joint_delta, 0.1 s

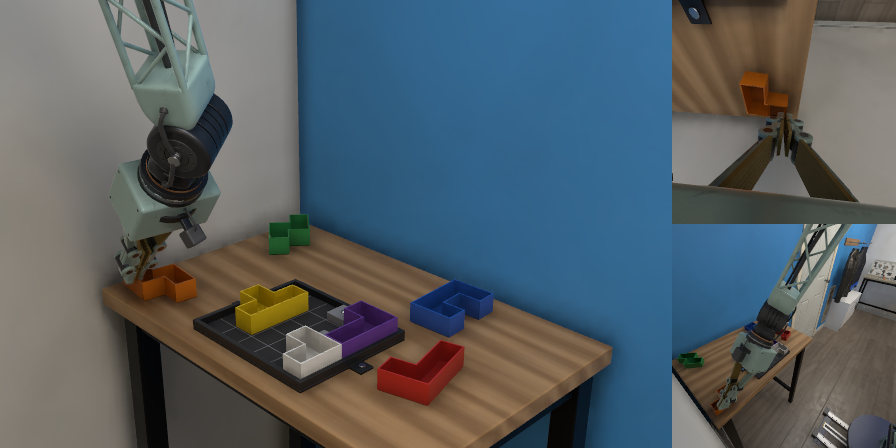R joints -28 52 103 89 32 -138, 740 578 46, 7 63 -77, -99 11 0, 1. Torso joints 167. Camera 127 -513 607, 64 67 -37, 72 -69 0

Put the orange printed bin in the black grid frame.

R500497502499500501499
